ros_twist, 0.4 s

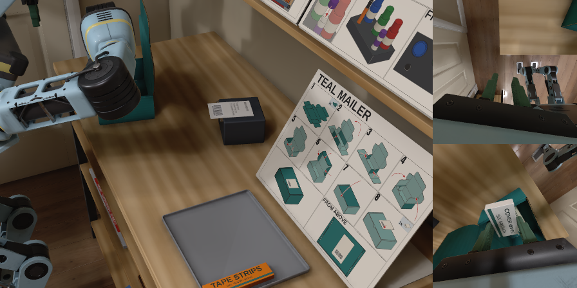R 445 -99 955, 14 23 -96, -84 55 1, 49. L 327 341 983, 1 0 -100, -25 -97 0, 30. Base. Camera 108 -1347 1667, 37 72 -59, 89 -45 0

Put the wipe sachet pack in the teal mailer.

right_twist: {linear: {x: 0.057, y: 0.225, z: -0.025}, angular: {x: 0.13, y: -0.07, z: 0.63}}
right_gripper: {position: 0.043}
left_twist: {linear: {x: 0.000, y: 0.000, z: 0.000}, angular: {x: 0.00, y: 0.00, z: 0.00}}
left_gripper: {position: 0.030}
cmd_vel: {linear: {x: 0.000, y: 0.000}, angular: {z: 0.000}}
